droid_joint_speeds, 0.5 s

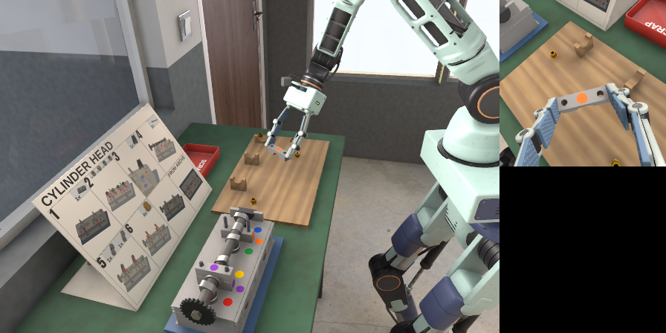R joints 12 39 -39 119 79 63 35, 465 -185 101, 48 39 -78, 64 -77 0, 71. Torso joints 396. Base. Camera 532 778 688, 2 -83 -56, -100 1 -6

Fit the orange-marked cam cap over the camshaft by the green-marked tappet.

[-0.39, -0.29, 0.01, -0.03, -0.29, -0.09, 0.37, 0.56, -0.002, 0.000, 0.000, 0.000]
